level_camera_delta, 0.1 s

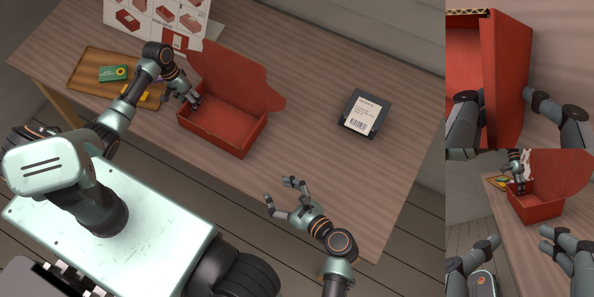R 89 1109 371, -57 37 73, 79 0 62, 49, tips 0 -34 145, 12 33 147, -12 33 147. L -170 1224 711, 32 93 -20, -80 37 48, 4, tips 0 11 142, 12 -11 144, -12 -11 144. Base. Camera 2030, -5 91 41, 100 6 0

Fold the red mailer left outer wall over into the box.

R500501500500500500501t500500500i500500500m500500500 L499498535500500500496t500478487i500517492m500517492 B500500500
